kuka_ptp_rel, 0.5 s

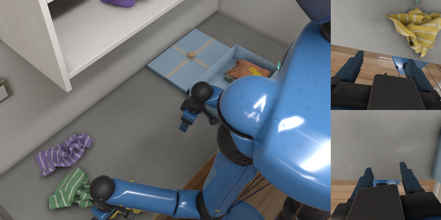R joints -31 -5 114 -6 -99 19, 398 -52 186, 21 0 -98, 17 -98 4, 59. L joints 36 -2 107 0 -105 -36, 360 414 161, 0 -1 -100, 0 -100 1, 94. Torso joints 836. Base. Camera -55 649 1333, 39 -48 -79, -77 -64 1

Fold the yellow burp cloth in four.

R: PTP_REL {A1 0.08, A2 -0.04, A3 0.04, A4 0.04, A5 0.02, A6 -0.06}
L: PTP_REL {A1 -0.17, A2 2.28, A3 -3.52, A4 1.29, A5 0.49, A6 -9.75}
L: GRIP(49.1)
